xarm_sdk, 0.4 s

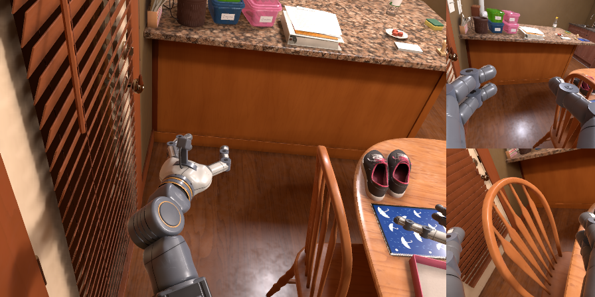R 651 -189 1087, 83 47 -29, 42 -88 -22, 126, tips 0 -75 146, 12 74 147, -12 74 147. L 704 307 1189, 95 -28 -16, -27 -96 8, 60, tips 0 41 146, 12 -36 147, -12 -36 147. Camera 103 332 1705, 76 -8 -65, 0 -99 12
right.set_servo_cartesian([650.5, -188.7, 1087.3, -142.9, -68.5, -9.8])
right.set_gripper_position(850)
right.move_thumb(0.0, -74.9, 145.6)
right.move_index(11.5, 73.6, 146.8)
right.move_middle(-11.5, 73.6, 146.8)
left.set_servo_cartesian([703.5, 307.3, 1189.0, 152.2, -79.7, 11.8])
left.set_gripper_position(402)
left.move_thumb(0.0, 41.2, 146.1)
left.move_index(11.5, -35.6, 146.9)
left.move_middle(-11.5, -35.6, 146.9)

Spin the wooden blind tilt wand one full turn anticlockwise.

right.set_servo_cartesian([650.7, -188.7, 1087.5, -142.9, -68.6, -9.8])
left.set_servo_cartesian([693.0, 356.9, 1227.1, 161.4, -78.1, 17.0])
left.set_gripper_position(309)
left.move_thumb(0.0, 31.0, 144.9)
left.move_index(11.5, -29.2, 145.8)
left.move_middle(-11.5, -29.2, 145.8)
